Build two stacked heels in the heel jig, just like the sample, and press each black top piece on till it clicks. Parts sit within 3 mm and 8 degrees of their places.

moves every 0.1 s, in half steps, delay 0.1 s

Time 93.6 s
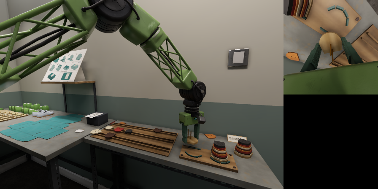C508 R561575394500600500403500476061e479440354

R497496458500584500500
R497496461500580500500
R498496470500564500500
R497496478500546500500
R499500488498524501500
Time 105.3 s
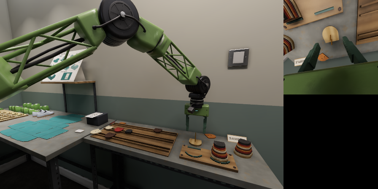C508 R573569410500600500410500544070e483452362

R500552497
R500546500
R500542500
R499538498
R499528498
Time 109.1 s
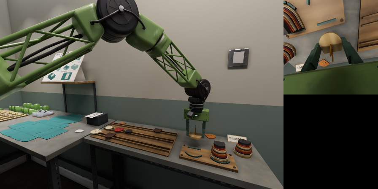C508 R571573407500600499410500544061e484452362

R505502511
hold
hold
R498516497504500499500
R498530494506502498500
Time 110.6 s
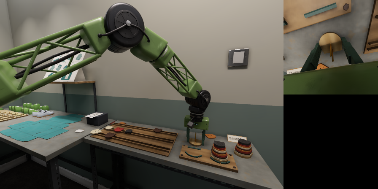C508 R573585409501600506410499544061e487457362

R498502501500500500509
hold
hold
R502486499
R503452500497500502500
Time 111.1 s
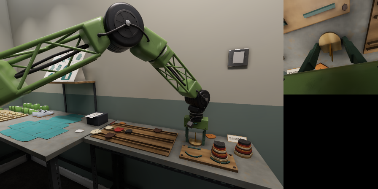C508 R572584410502600505410499545070e486456362

R503426500494498502500
R501426502491498501500
R501446502
R500474500
R500494500498500501500
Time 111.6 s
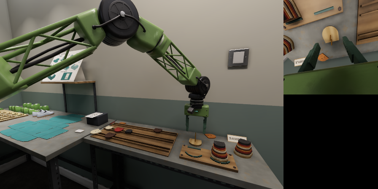C508 R573568410501600501410500544070e483450362

R500502500
hold
R500512497
R500530497
R500546497
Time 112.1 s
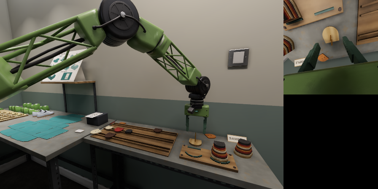C508 R573572410500600500410500544070e484452362

R499550498
R499544498
R499540498
R500534500
R500524500
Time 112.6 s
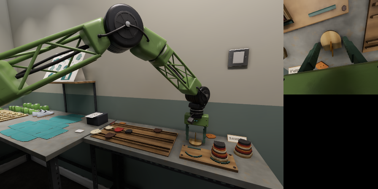C508 R573583409500600500410500544070e487458364

R500512500
R500506500
hold
hold
R500502500500500500490
R500502500500500500490
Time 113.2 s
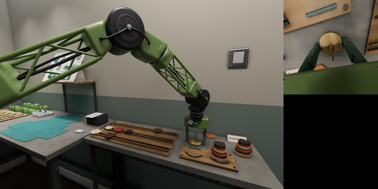C508 R573585409500600500410500544067e487459364

R500500500500500500485
hold
hold
hold
R499488498
R497468495
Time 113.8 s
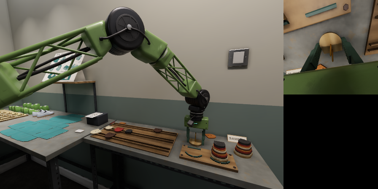C508 R573585409500600500410500544061e487458364

R486454473
R471456442
R461468420
R456478414
R462488422
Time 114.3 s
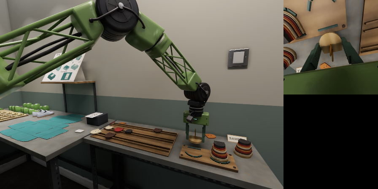C508 R566575396501600500410500544061e481442353

R470492440
R482498464
hold
R499500498
hold
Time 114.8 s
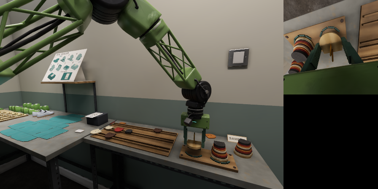C508 R560574385500600500410500544061e479437348

hold
hold
R514498527
R528496556
R541498586
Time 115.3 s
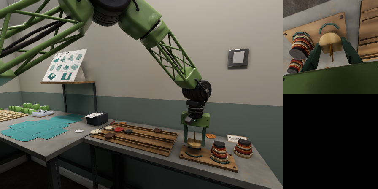C508 R563573391500600500410500544061e480440352

R549496597
R542498588
R532498563
R517496532
R505502511
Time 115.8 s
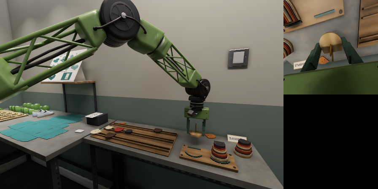C508 R573573410500600500410500544061e484453362

hold
hold
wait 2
R500498500
hold
R500498500
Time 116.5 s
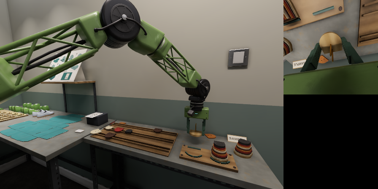C508 R573572410500600500410500544061e484453362

hold
hold
R499516496504500499500
R498532494506500498500
R498538497506500498500
R498536501506500498500
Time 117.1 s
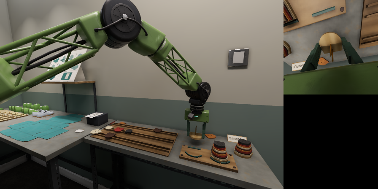C508 R572578409501600503410499544061e485454361

R500532500
R500530500
R500522503502502499500
R500516503
R500508500500500500500
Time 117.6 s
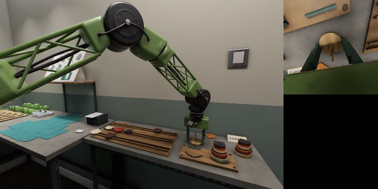C508 R572585409502600506411499545061e486456362

hold
hold
R498478497
R494458487
R479450456497498500500
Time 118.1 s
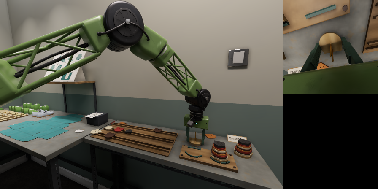C508 R572580408502600505410499544061e485453361

R466462428494498502500
R458472412495500503500
R459484414495500503500
R466492431494500502500
R477494453
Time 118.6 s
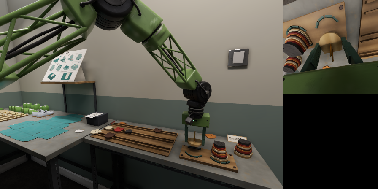C508 R562574388501600501410500544061e480439350

R487496475
R496500491
hold
hold
R500512500
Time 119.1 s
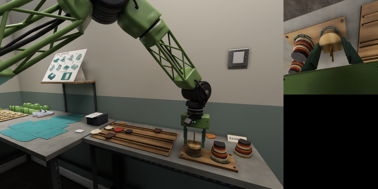C508 R560574385500600500410500544061e479437348

R500528500502498499500
R501532502
R500526500
R500518500
R500514500
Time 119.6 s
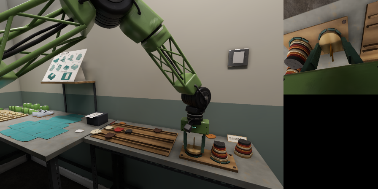C508 R560581385501600501410500543061e481440349

R500510500
R500510500
hold
hold
R500502500500500500510
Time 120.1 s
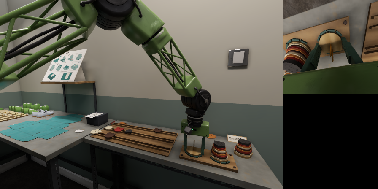C508 R560582385501600501410500543061e482441349

R500502500500500500507
hold
hold
R498498501
R498474501
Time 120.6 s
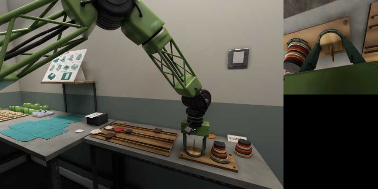C508 R561582385501600501410500543068e482441349

R498442501
R488408504500494500500
R471400511501488502500
R434430527503480500500
R398472543501472502500
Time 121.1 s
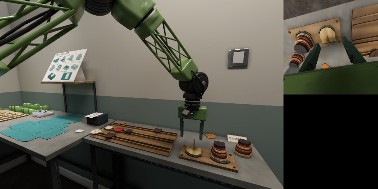C508 R553562388501600502406500535068e471427348

R376498550502468503500
R376506550504468502500
R375510549504468502500
R375512552502466503500
R376510550502466503500
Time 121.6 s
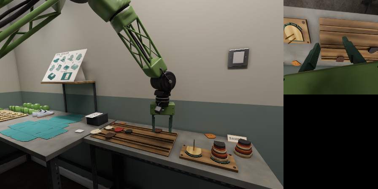C508 R519563401498600504400498505068e454416356

R376510550504468502500
R376510550504468502500
R375510549504468502500
R376510550504468502500
R376508550503468500500
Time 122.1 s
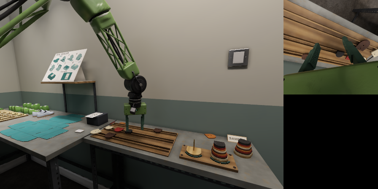C508 R486566415496600507403498474068e437409366

R376510550504468499500
R378512549506468501500
R380510548504468502500
R387510545504470502500
R409506537504476502500
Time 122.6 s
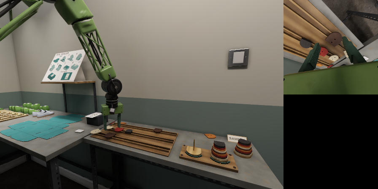C508 R453569428494599509415499447068e421406377

R437504525503484500500
R466504514503492500500
hold
hold
hold
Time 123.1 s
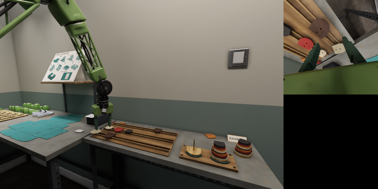C508 R444570432493599510420500440068e416406380

hold
hold
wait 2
B500500505
B500500519
R498500501 B500500533
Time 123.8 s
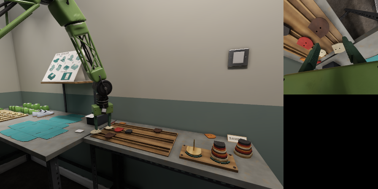C508 R441570434492599510421500439068e414406382

B500500538
B500500530
hold
hold
hold
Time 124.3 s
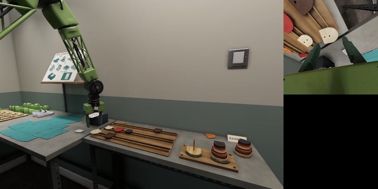C508 R428570442492599509426500432068e405406387

hold
hold
R500516500
R500530503
R500536503
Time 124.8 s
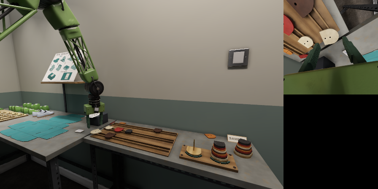C508 R428573442492599509426500432068e407408390

R498532501
R498528501
R497526502
R498518501
R498512501
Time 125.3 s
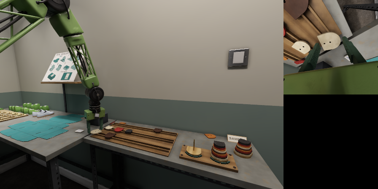C508 R428580443492599509426500432068e409413394

R500506500
R500502500
hold
hold
R500500500498500501483
hold
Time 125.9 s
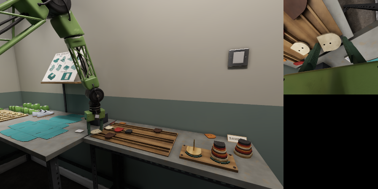C508 R428581443491599509426500432068e409413395

hold
hold
R502496499
R511480495
R528462488502498499500
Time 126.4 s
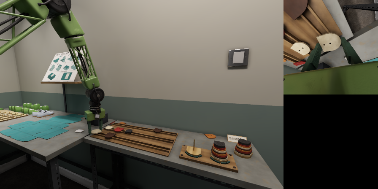C508 R429579442491599509426499432059e409412394

R562462473500494500500
R592472460500492500500
R609482453500490500500
R614486449500490500500
R616488450499490498500
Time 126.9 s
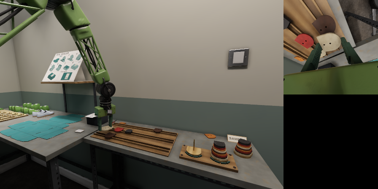C508 R453572432491599509432500427059e422409381

R616490450499492498500
R614488449499492498500
R615490451500490500500
R615490451500490500500
R615488448500490497500
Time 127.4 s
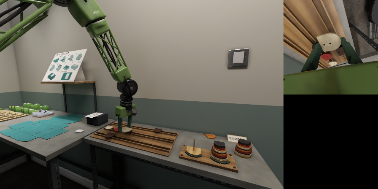C508 R484569418490599507439500421059e439412369

R614490449500490497500
R614490449500492500500
R615490451500492500500
R616488450499490498500
R615488451499490498500
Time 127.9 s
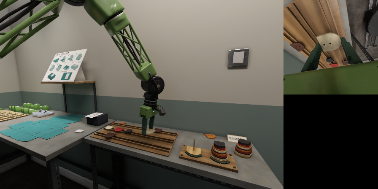C508 R515566404490599507446500416059e455418358

R615490451500490500500
R614488449502490499500
R614490449500492497500
R610490452499492498500
R603492455500492500500
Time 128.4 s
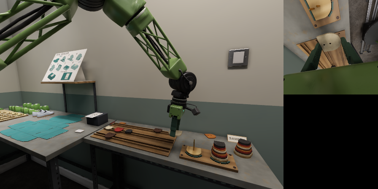C508 R546563391489599506454500411059e471428349

R582494464500494500500
R559494476500496497500
R529496489500496497500
R509500496
hold
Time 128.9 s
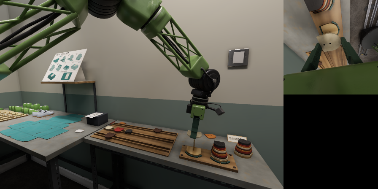C508 R559561385489599506457501410059e477434345

hold
R498514501
R500528500499500498500
R500532500497498500500
R500524500499498498500
R500520500499500498500
